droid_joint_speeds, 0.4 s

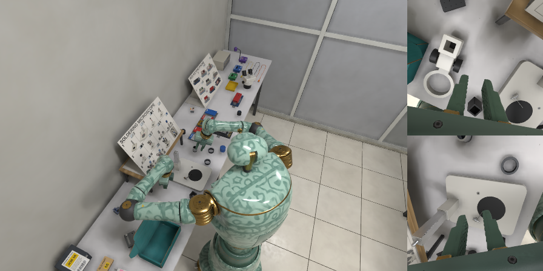R joints 74 25 -67 99 103 -107 -38, 501 -47 203, 14 26 -95, -63 -72 -29, 24. L joints 86 58 -87 124 113 -110 -30, 403 252 183, 5 7 -100, 74 -67 -1, 22. Torso joints 340. Base. Camera -325 511 1443, 54 -39 -75, -57 -82 1

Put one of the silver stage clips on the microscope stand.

[-0.51, 0.48, 0.52, 0.41, -0.04, 0.50, -1.59, 0.78, -0.13, -0.75, -0.19, -0.52, -0.23, 0.22, 1.09, 0.80, 0.000, 0.000, 0.000, 0.000]
